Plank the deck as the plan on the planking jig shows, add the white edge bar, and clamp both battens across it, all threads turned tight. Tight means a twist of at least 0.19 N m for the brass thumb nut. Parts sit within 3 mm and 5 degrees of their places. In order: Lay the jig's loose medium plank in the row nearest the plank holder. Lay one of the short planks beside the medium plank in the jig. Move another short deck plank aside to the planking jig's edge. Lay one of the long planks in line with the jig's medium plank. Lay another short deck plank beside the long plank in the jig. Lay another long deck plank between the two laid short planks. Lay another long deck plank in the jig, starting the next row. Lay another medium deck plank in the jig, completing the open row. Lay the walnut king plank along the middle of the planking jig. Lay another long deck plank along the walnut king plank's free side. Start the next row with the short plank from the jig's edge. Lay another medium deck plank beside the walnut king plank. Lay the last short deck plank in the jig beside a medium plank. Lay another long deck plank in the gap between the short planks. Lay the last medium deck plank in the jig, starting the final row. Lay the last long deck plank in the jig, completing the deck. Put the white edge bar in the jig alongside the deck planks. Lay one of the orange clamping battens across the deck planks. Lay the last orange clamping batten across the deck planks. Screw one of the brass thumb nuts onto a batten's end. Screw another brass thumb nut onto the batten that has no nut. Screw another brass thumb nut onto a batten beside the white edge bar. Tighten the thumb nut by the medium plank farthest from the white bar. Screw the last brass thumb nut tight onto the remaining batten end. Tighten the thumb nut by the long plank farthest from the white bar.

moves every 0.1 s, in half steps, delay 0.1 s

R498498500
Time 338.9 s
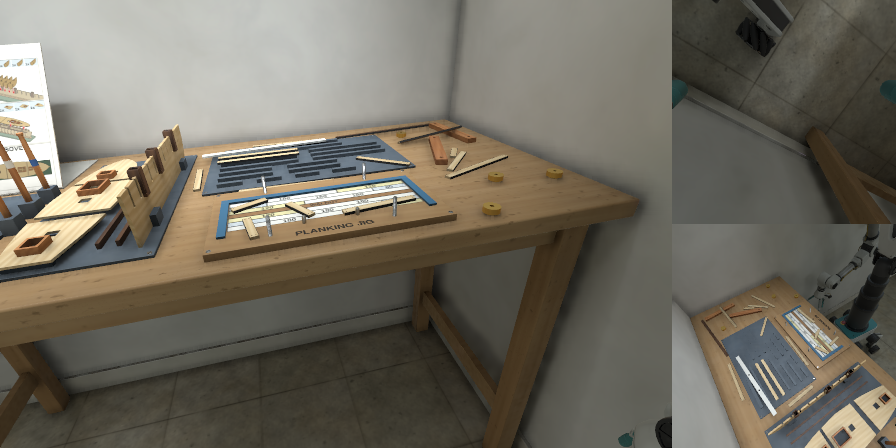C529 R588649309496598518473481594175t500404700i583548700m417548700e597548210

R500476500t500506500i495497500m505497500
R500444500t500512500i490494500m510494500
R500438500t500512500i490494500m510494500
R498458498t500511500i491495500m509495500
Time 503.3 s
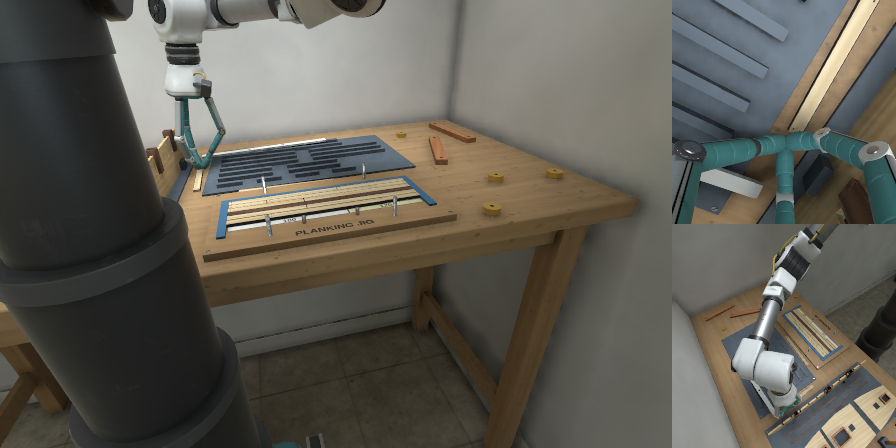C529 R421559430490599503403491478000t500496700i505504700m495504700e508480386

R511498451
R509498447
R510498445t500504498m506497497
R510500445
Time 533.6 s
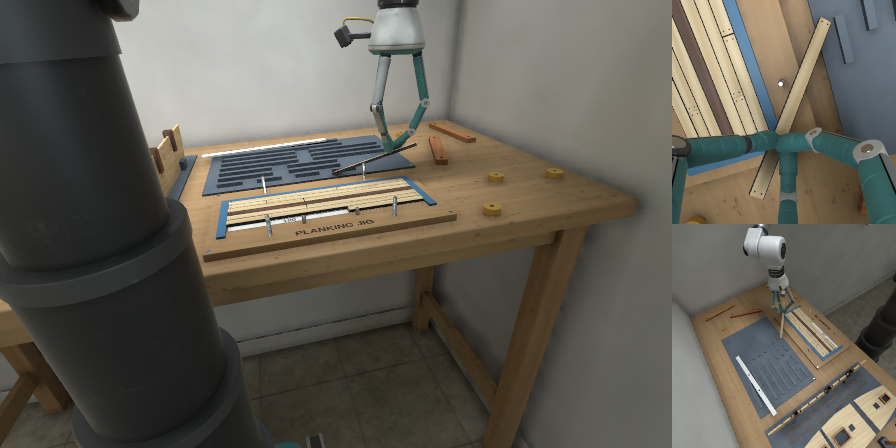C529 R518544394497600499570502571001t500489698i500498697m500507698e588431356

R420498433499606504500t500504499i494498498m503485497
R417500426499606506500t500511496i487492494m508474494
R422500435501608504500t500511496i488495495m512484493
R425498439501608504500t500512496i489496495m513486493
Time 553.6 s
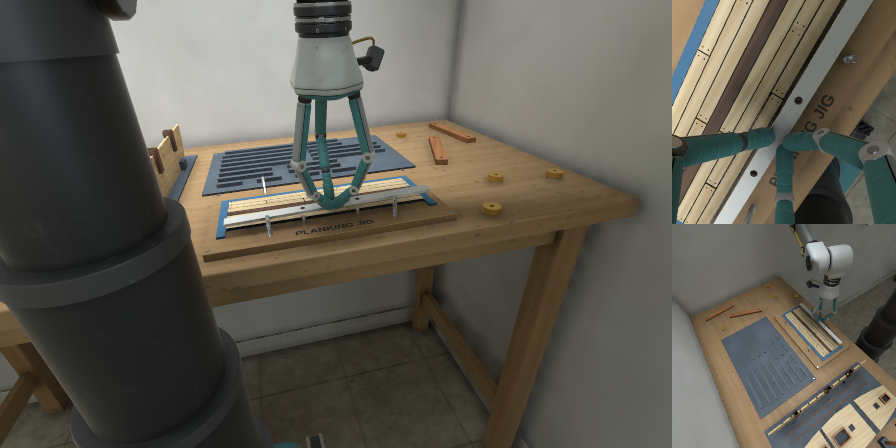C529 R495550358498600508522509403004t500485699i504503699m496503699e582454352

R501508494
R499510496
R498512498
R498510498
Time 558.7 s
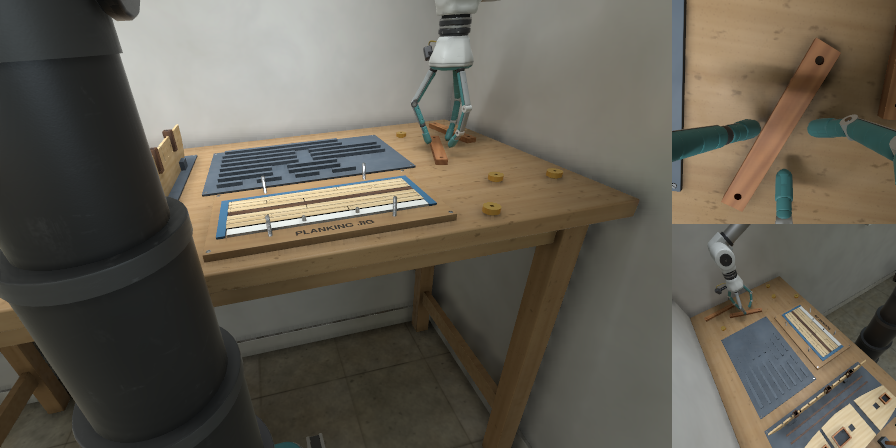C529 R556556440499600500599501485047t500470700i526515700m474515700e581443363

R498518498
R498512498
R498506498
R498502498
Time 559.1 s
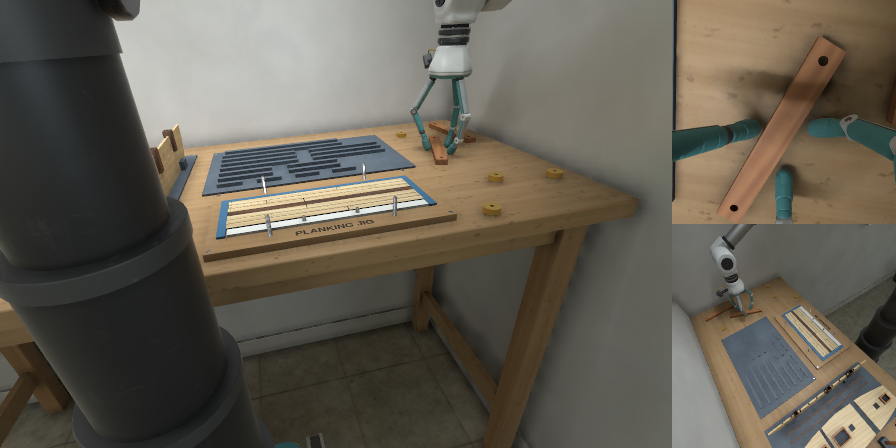C529 R556559440499600500599501485047t500470700i526515700m474515700e580445364

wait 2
Rt500505500i495497500m504497500
hold
Rt500505500m504498500
Rt500505500i496497500m505498500
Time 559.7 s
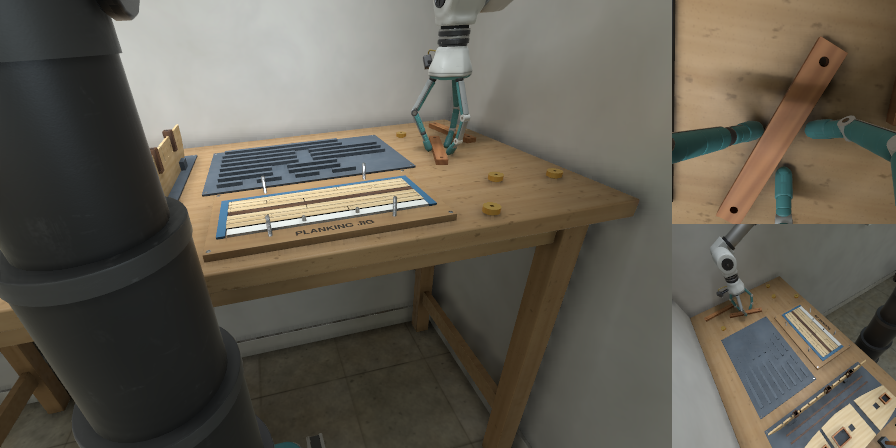C529 R556559440499600500599501485038t500475700i522513700m478513699e580445364

Rt500505500i496497500m504498500
Rt500501500i495497500m504497500
Rt500502499i498499499m501499499
Rt500510497i490494497m510494497
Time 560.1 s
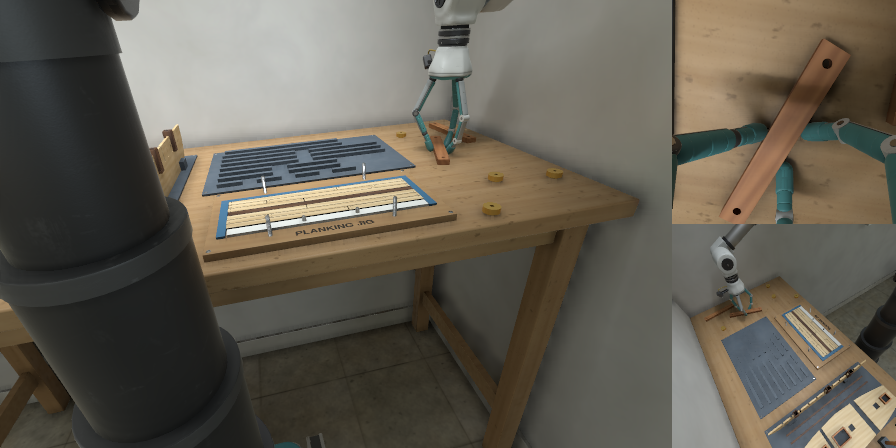C529 R556559440499600500599501485032t500477700i519511700m481511700e580445364

Rt500519494i482489493m519488493
Rt500523492i477484490m523484490
R497488495t500523492i485484492m515484492
R495470493t500521493i494484496m506484496
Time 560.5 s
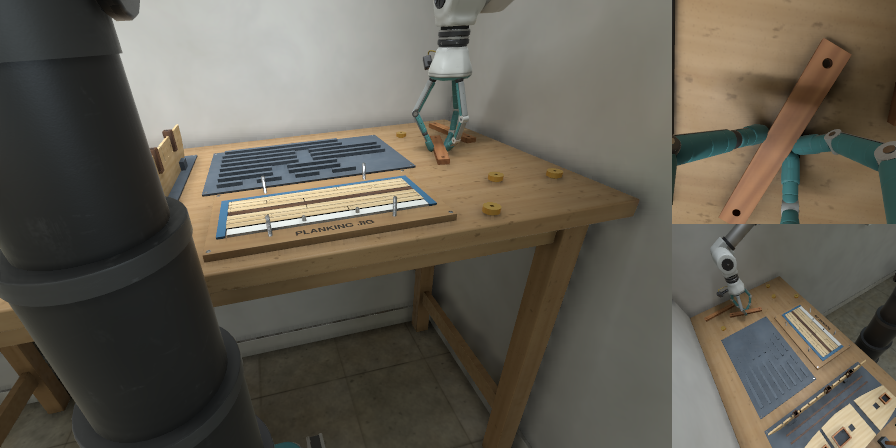C529 R556559440499600500599501485016t500479699i505510695m495510695e580445363

R488446482500498500500t500522493i497483497m503483497
R477422465500494500500i498483497m502482497
R460422438500488500500i498482496m501482496
R438440409500484500500t500523492i499482496m501482496
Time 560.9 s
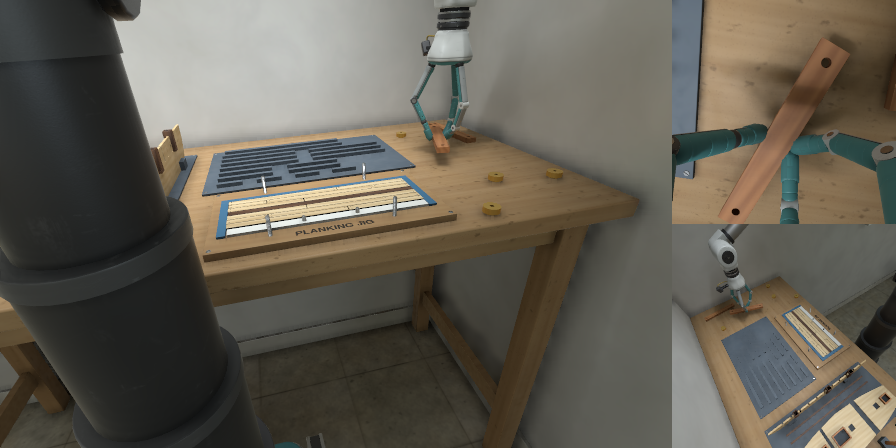C529 R552548435499600501599501488016t500478699i506509696m495509696e584438360

R423466385500480500500i500482496m500482496
R414484373498476500500i501482497m499482497
R411492371498474500500
R411496369498474500500i503482497m497482497
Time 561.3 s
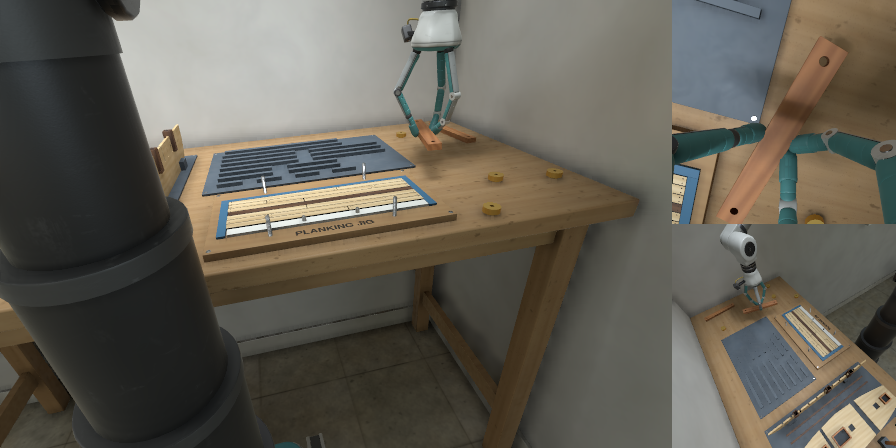C529 R538544415500600501600500502016t500476699i506507696m494507696e589430353

R411498369498476500500
R413498371498476500500
R418498378498480500500
R426496391500484502500
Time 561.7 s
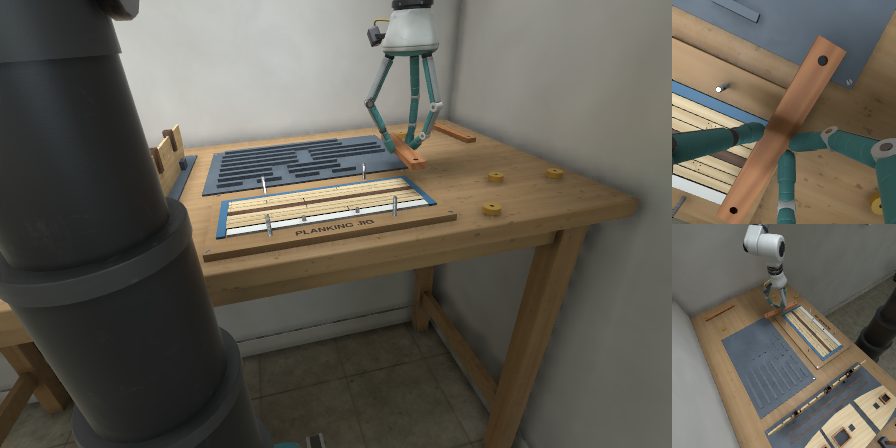C529 R524544392500600500599500516017t500475699i508506696m493506696e590429351

R441502413500488502500
R458510438500492500500
R473514462498496500500t500527491i501484497
hold
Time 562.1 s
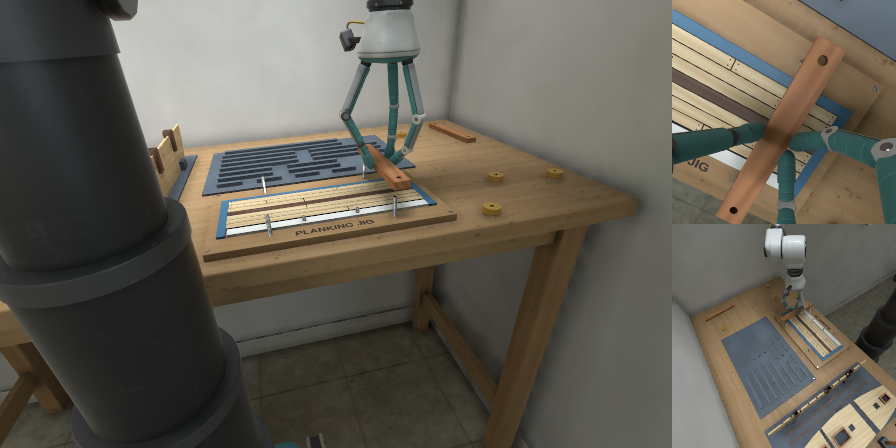C529 R515546380500600501598500522017t500476699i508506696m493507696e589433351

R495502491
hold
hold
hold
R500504500500500502500
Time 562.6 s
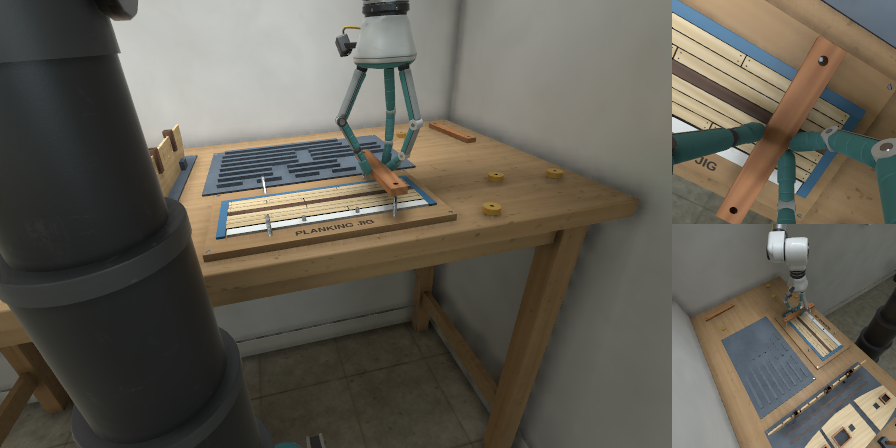C529 R515546379500600500598500522017t500476699i507507696m493507696e589433351

R502510500499500504500
R502514498499500504500
R500514498
R498516498
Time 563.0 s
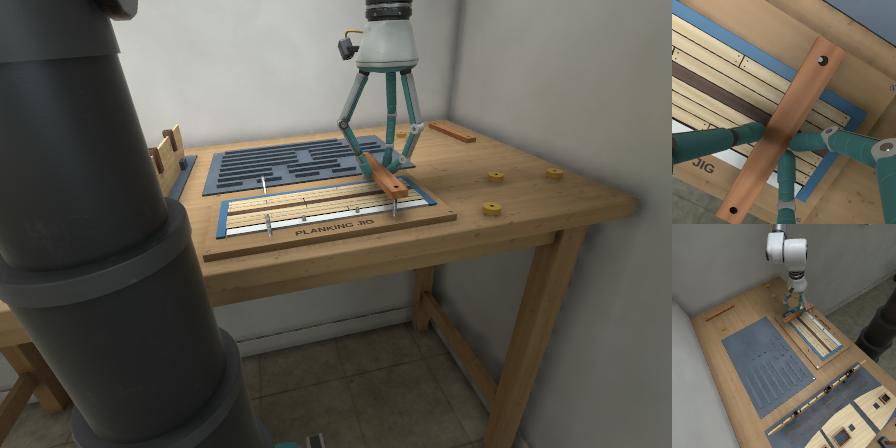C529 R515548379498600499598502522017t500476699i507507696m493507696e589433351

R498520498
R498524498
R498522498
R498518498e497502506
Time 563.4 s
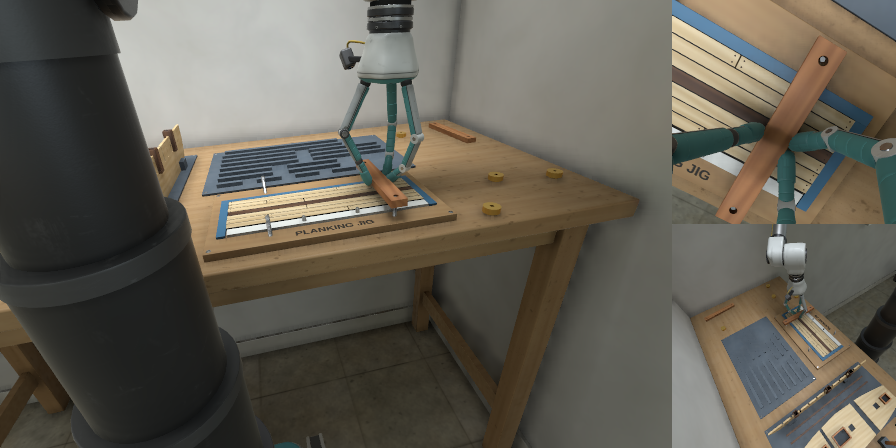C529 R515552379498600499598503522017t500476699i507507696m493507696e589436351

R498512498
R498506498
hold
hold
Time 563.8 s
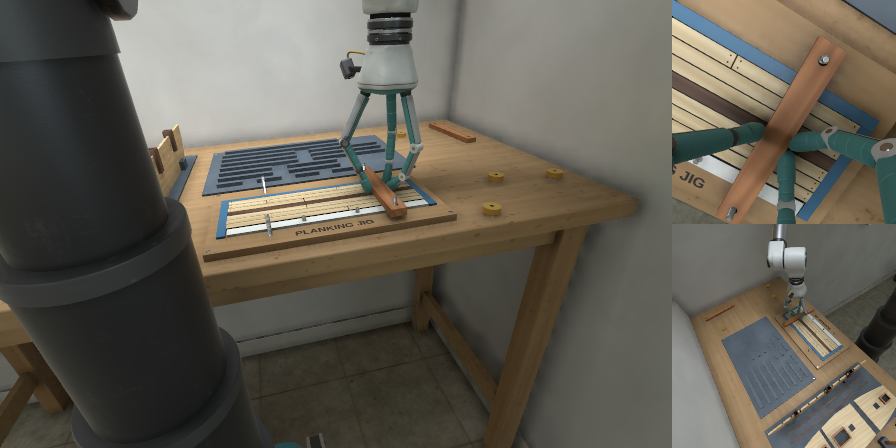C529 R515555379498600499598503522017t500476699i507507696m493507696e588436352

hold
Rt500514496i500494499m500494499
Rt500499500i500500501m500500501
Ri501500500m499500500
Rt500499500i502500500m498500500
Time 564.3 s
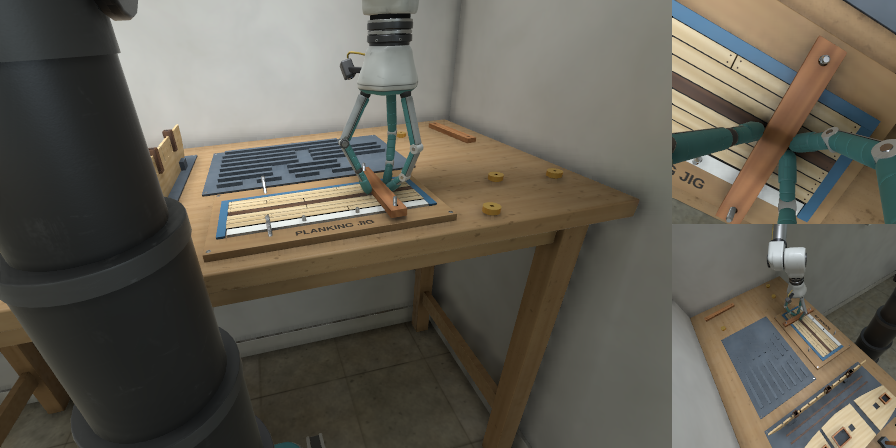C529 R515555379498600499598503522019t500473700i507508697m493508697e588436352

Rt500499500i503501500m497501500
Rt500498500i503501500m497501500
Rt500493499i513506501m487506501
Rt500495500i513506502m486506502
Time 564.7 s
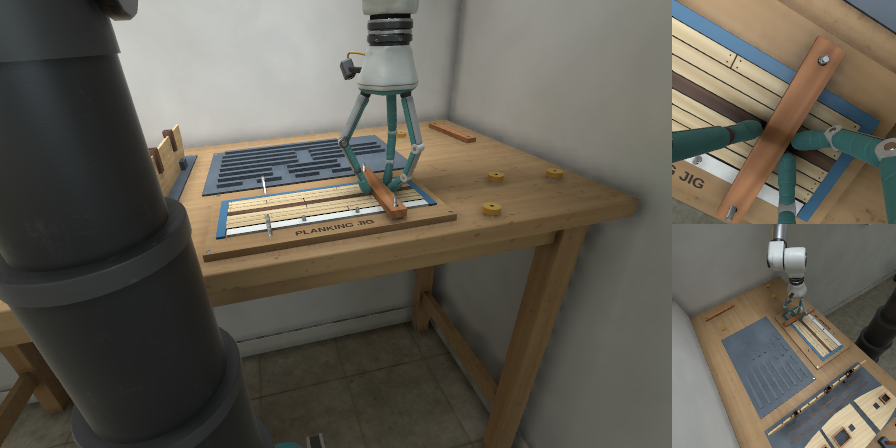C529 R515555379498600499598503522030t500470699i513510697m487510697e588436352

Rt500498500i511504502m489504502
Rt500503500m494502501
Ri503501501m497501501
hold
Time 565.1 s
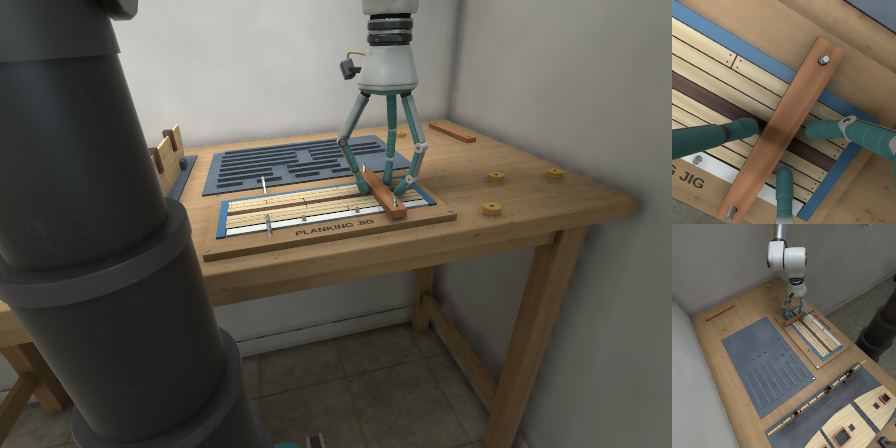C529 R515555379498600499598503522046t500470699i525515699m475515699e588436352

Rt500501500
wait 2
R502480502500504500500
R507464511500510500500
R523458537500528502500
R541466566502550502500
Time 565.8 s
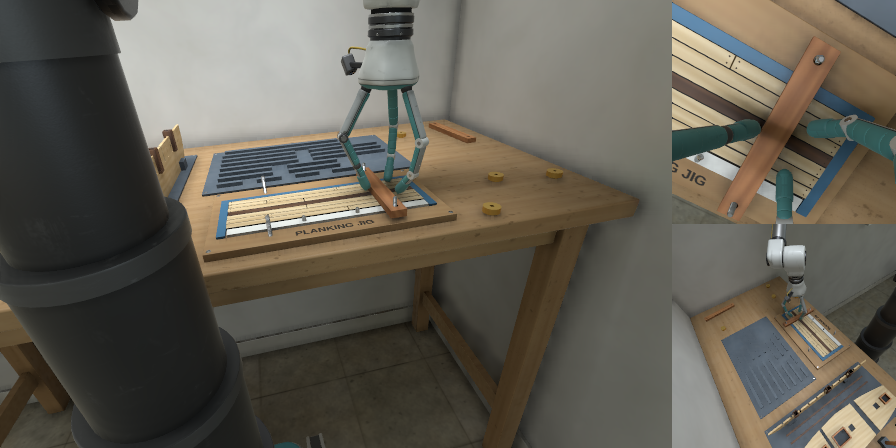C529 R516551380498600499598503518046t500470699i525515699m475515699e589433352

R558480593501574504500
R564490606501592504500
R566496606501602504500
R563496599503604505500
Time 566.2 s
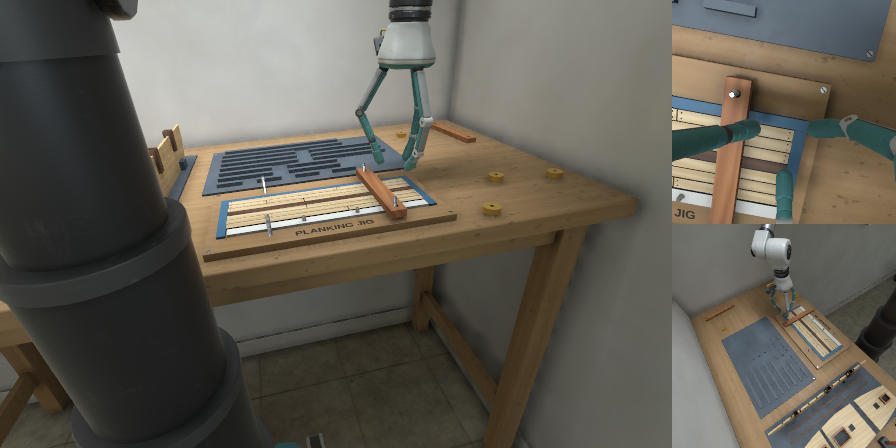C529 R526548397495600501596505473046t500470699i525515699m475515699e590429351

R558496593503604505500
R555496588506604503500
R553498586506604503500
R551498584506604501500
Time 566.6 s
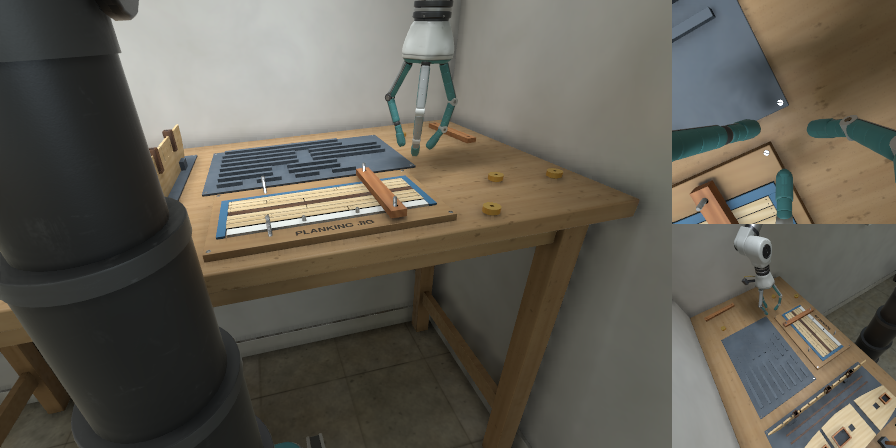C529 R537548414495600506560508421046t500470699i525515699m475515699e590430352

R549498581506604501500
R547496583506604501500
R549496583506606499500
R549498585506606499500
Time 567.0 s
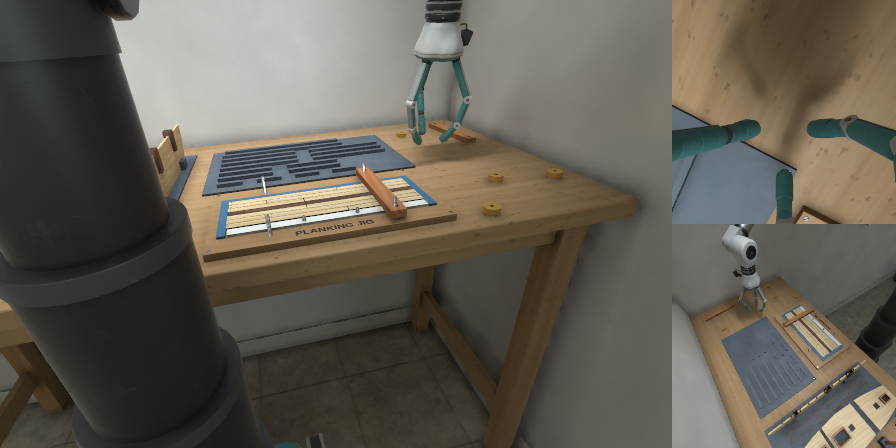C529 R546548430499599511501511401046t500470699i525515699m475515699e587435355

R550498590506606497500
R554496594505604497500e461542551
R557496601505604495500e451542562
R562498605505602495500
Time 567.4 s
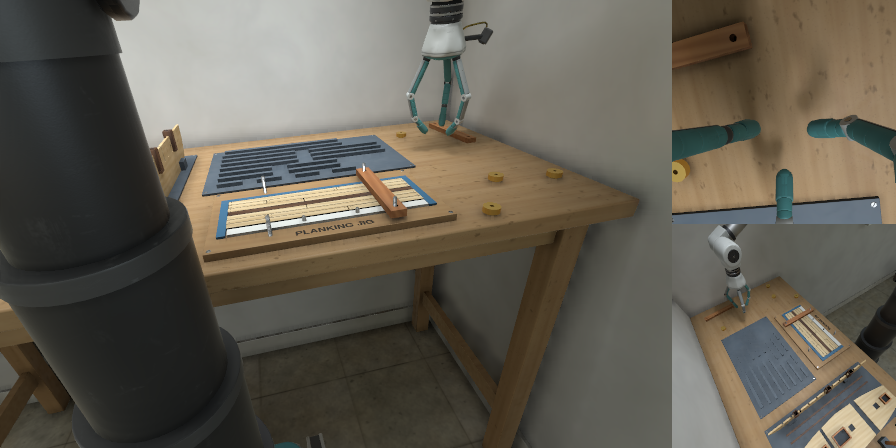C529 R556548446508599511441513420046t500470699i525515699m475515699e581442364

R559500603505590495500
R554504592503576494500
R539516566503554496500
R525524540503534496500
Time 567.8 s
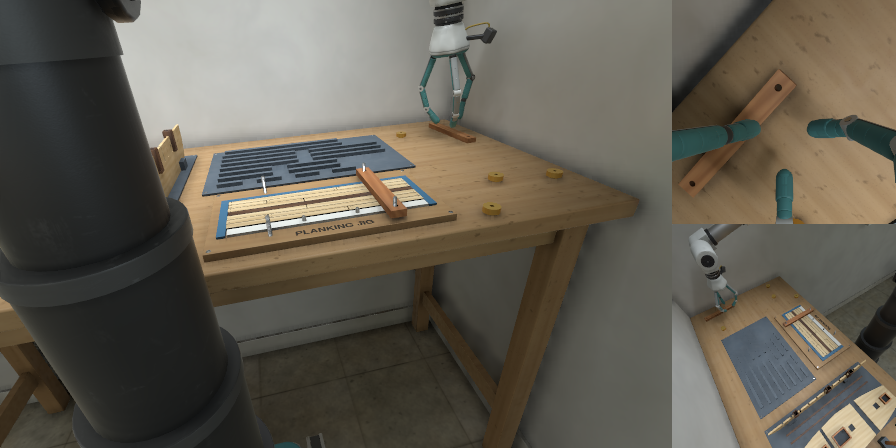C529 R567549464515599506409516462046t500470699i525515699m475515699e568448377

R512520518503516496500
hold
hold
R499498496500500500500
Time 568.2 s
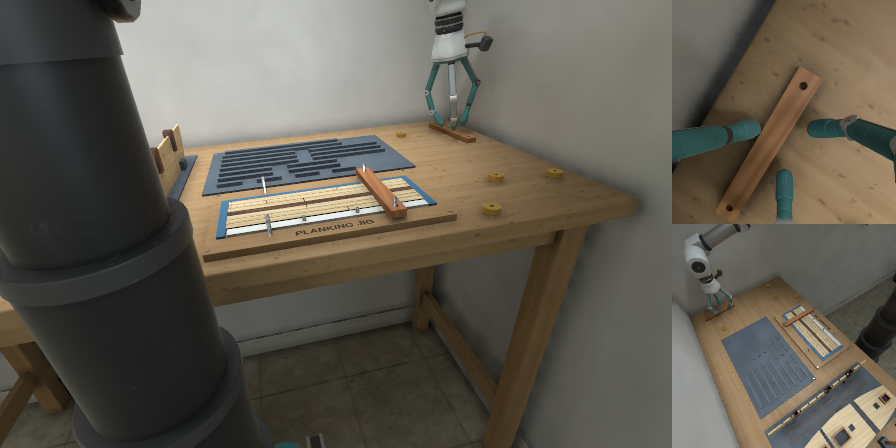C529 R570552468517598505406517472046t500470699i525515699m475515699e565450380

hold
hold
R498504502
R497512506
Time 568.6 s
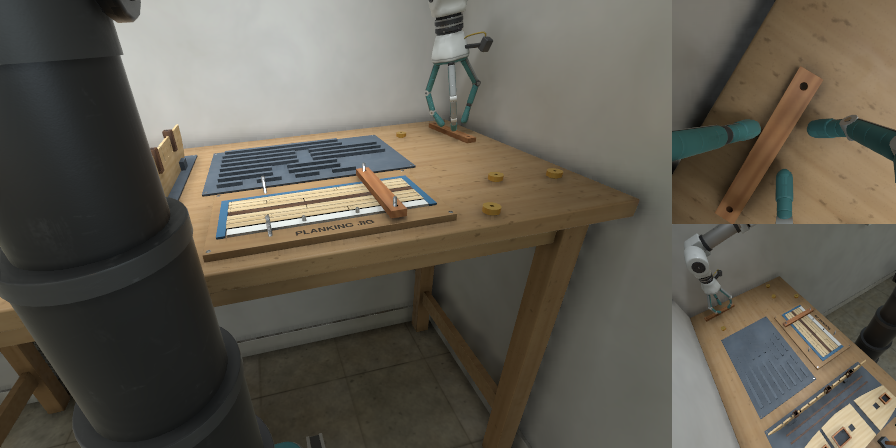C529 R570553468516599505406517472046t500470699i525515699m475515699e564450380

R497520510
R497522510
R499520506
R500516502
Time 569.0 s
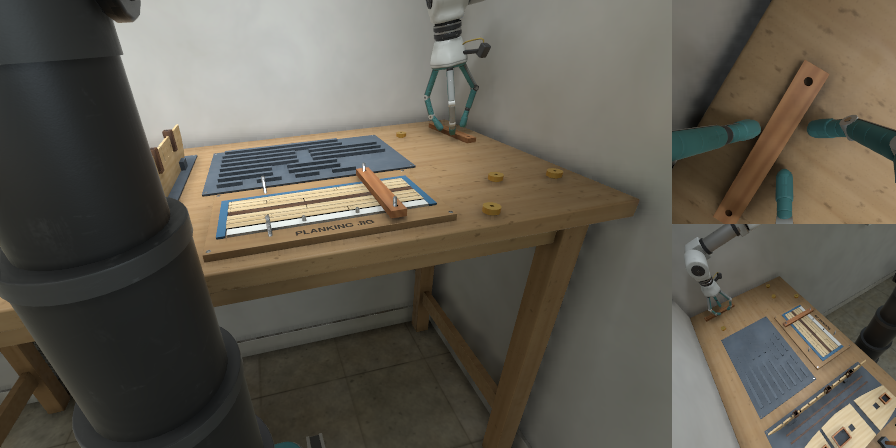C529 R569557470516599504406517472046t500470699i525515699m475515699e560453383

R500512498
R498506498
hold
hold
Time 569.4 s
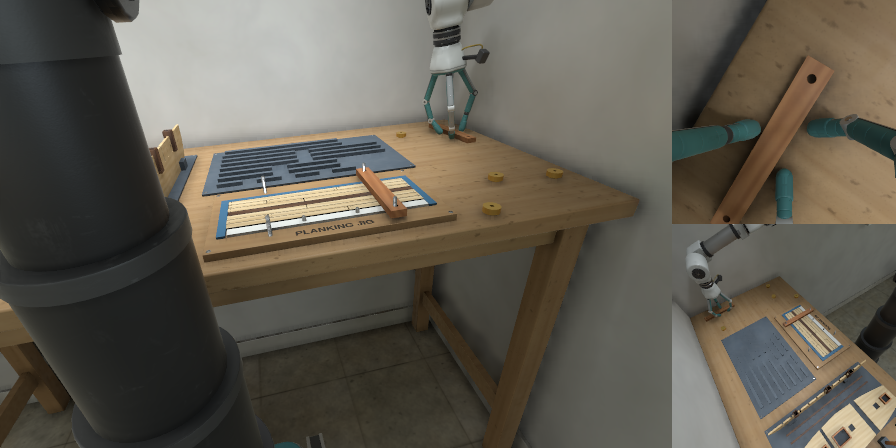C529 R570558471516599505406517472046t500470699i525514699m475514699e559453383

Rm499500501
R501504496
hold
Rt500502500i498500501m501499501
Rt500504501i496499501m503498501
Rt500504500
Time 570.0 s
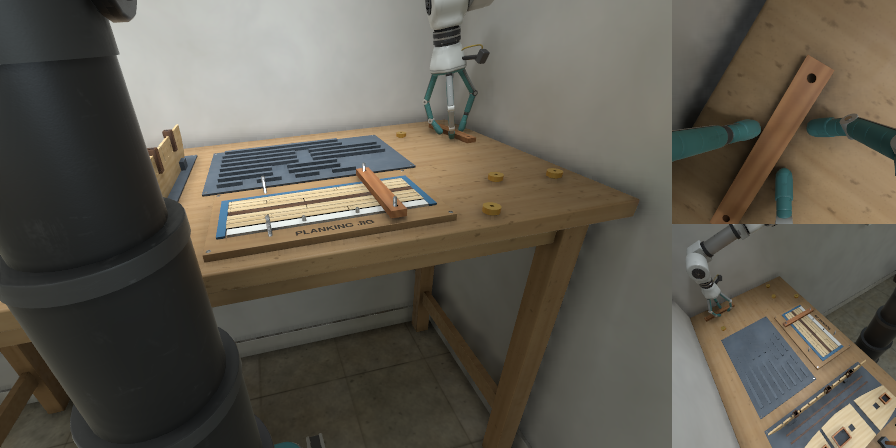C529 R569558471516599505406517472045t500472699i526514699m476514699e559453383

Rt500505500i495498500m504498500
Rt500506500i495498500m505498500
Rt500505500i495498500m505498500
Rt500500499m504498500
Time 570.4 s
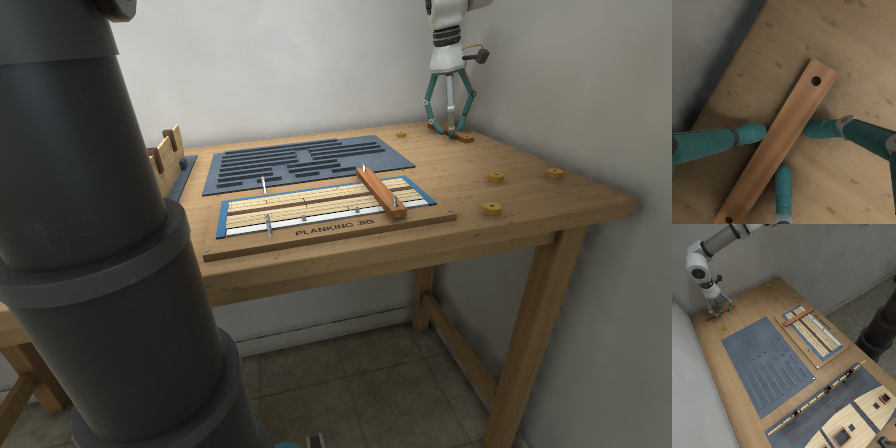C529 R569558471516599505406517472035t500477700i522512699m480512699e559453383

Rt500499499i495498500m499500500
hold
R501504496i495498500m499501500
Rt500499500
Rt500504499i495498499m504498499
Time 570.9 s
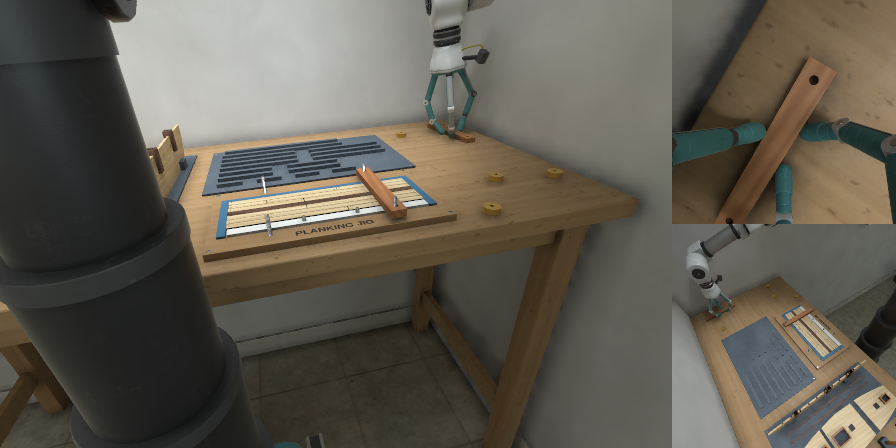C529 R570559471516599505406517472034t500475699i519510699m479512699e559453384

Rt500512497i487493496m514492496
Rt500520494i479488492m523487492
R499498496t500521493i480486491m520486492
R495482491t500524493i487484494m511485495
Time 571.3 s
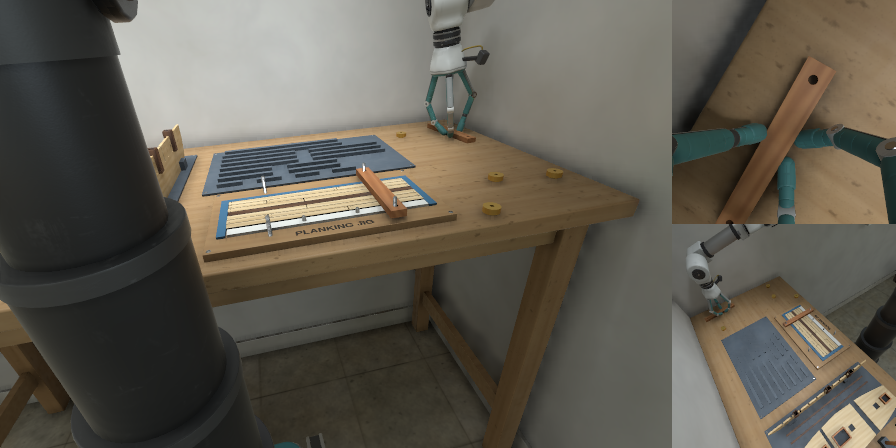C529 R570559471516599505406517472018t500477698i506509696m493510696e559453383

R488460486t500523493i493483495m505484496
R473430474t500521493i495482495m504483496
R456414456i495481495m504482496
R431428428500502502500i487486493m513487494
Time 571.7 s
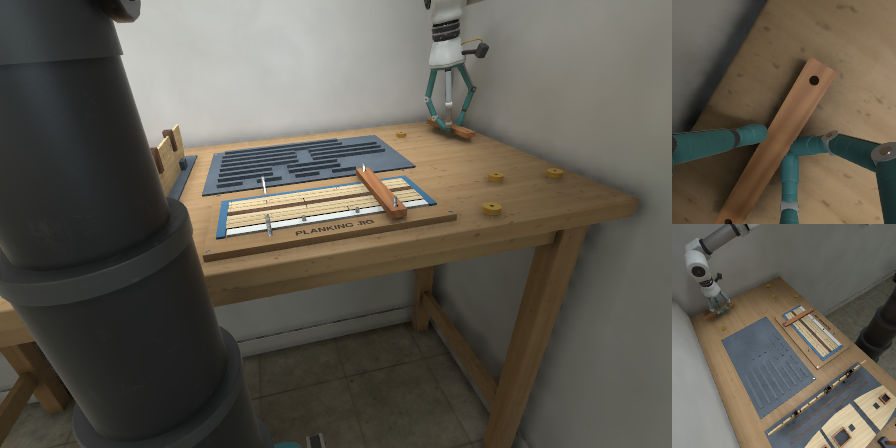C529 R567552468517598505406517472016t500477698i505509696m494509696e566449379

R410454405
R394478391
R389490384498502502500
R387496382
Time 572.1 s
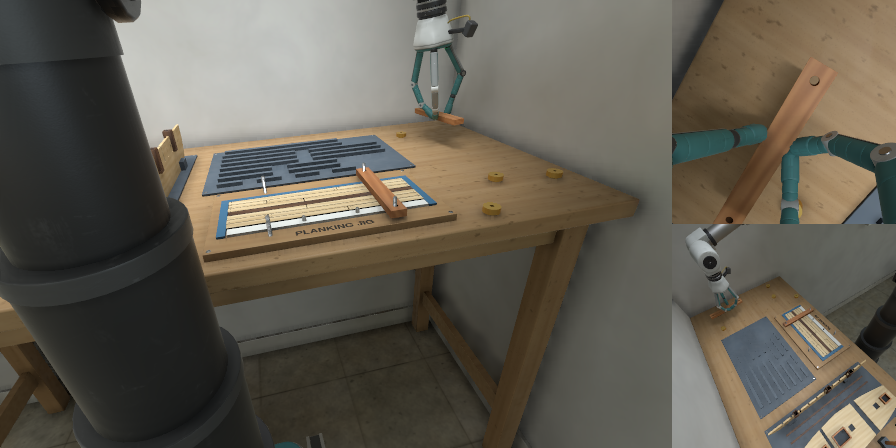C529 R552544452516599505405517472016t500478698i504509696m495509696e576445370

R387498382498504502500
R387498382
R387498384
R387498382498502502500
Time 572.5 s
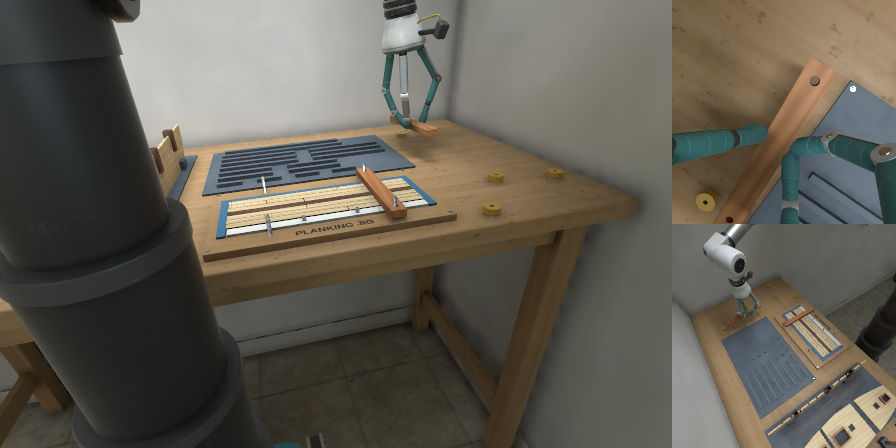C529 R532544432516599505405517474016t500478698i504509696m495509696e578445366

R387498384
R387498384497504504500
R387498384
R389498384
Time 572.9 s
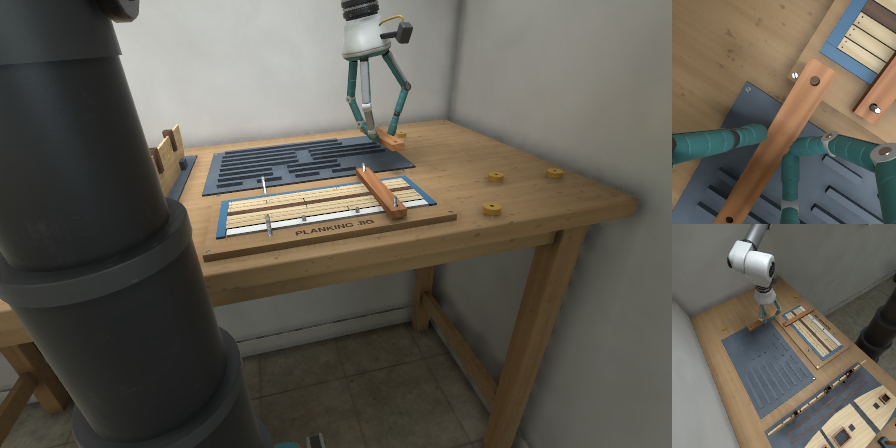C529 R513544411515599504404515476016t500478698i504509696m495509696e576451366

R389498382500502502500
R389496384e451558516
R389496384e441564518
R389498384498502500500e429572519
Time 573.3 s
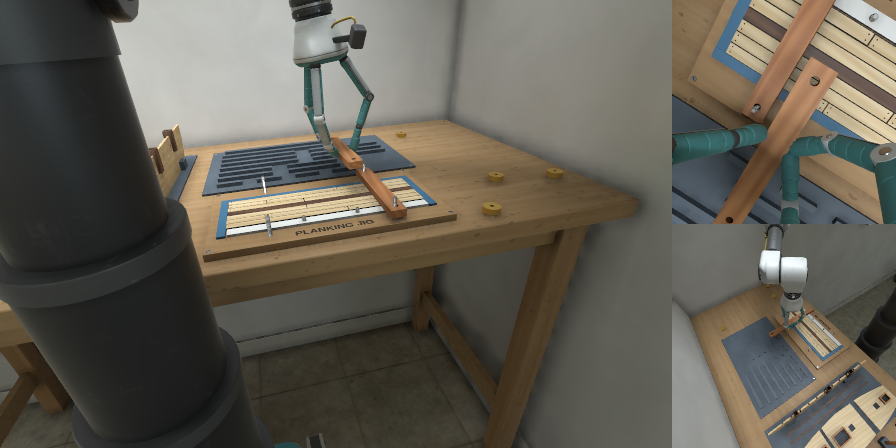C529 R493544391514599504404515477016t500478698i504509696m495509696e567462369

R390498386
R401498398498502500500
R415498412500502502500
R436506433
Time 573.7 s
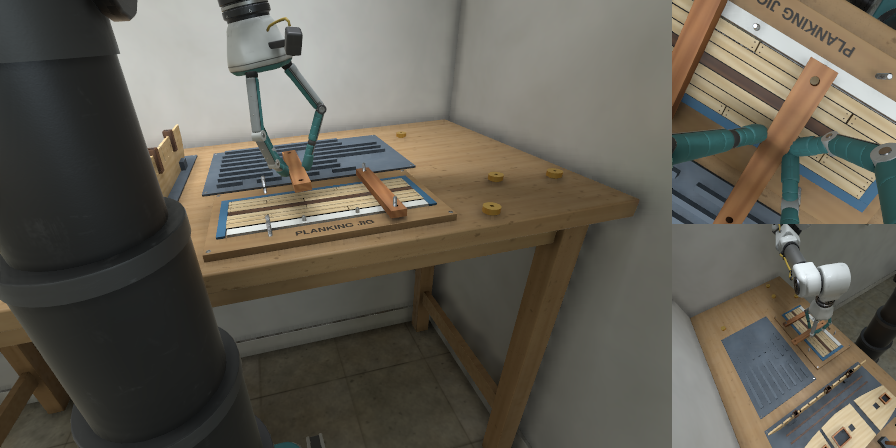C529 R475544372514599503404514477016t500478698i504509696m495509696e552476371

R458514454
R477512475
hold
R497500495
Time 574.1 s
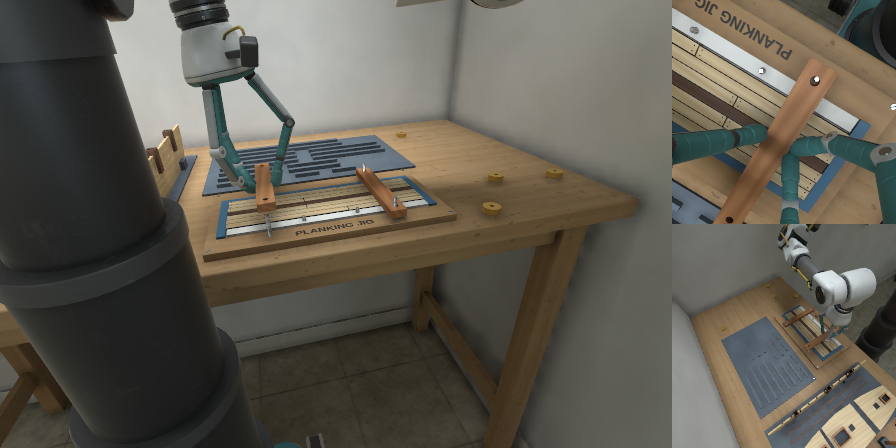C529 R468546364513599503403514478016t500478698i504509696m495509696e546480369

hold
hold
R501500496503500505500
R505502497505500509500
R505504497505500509500
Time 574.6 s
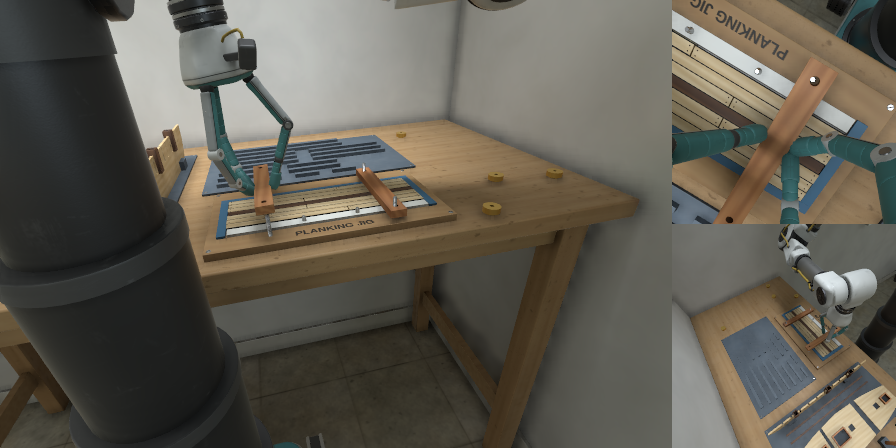C529 R468547364512599504403513478016t500478698i504509696m495509696e548480368

R502506498
R498508498
R498512498
R498516498
